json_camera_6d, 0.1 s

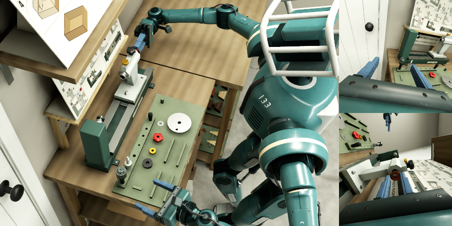R -127 -251 1560, -34 75 -57, 4 -59 -81, 27. L -64 249 1215, -82 -28 49, 54 -66 53, 86. Base. Camera 1324, 4 -59 -80
{"right": {"position": [-0.127, -0.251, 1.560], "rotation": [0.941, 0.293, -0.169, 0.039, -0.592, -0.805], "gripper": 0.027}, "left": {"position": [-0.064, 0.249, 1.215], "rotation": [-0.176, -0.700, -0.692, 0.539, -0.657, 0.527], "gripper": 0.086}, "base": [0.000, 0.000, 0.000]}

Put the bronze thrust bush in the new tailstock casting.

{"right": {"position": [-0.128, -0.246, 1.557], "rotation": [0.941, 0.292, -0.170, 0.038, -0.591, -0.806], "gripper": 0.022}, "left": {"position": [-0.064, 0.249, 1.215], "rotation": [-0.176, -0.700, -0.692, 0.539, -0.657, 0.527], "gripper": 0.086}, "base": [0.000, 0.000, 0.000]}
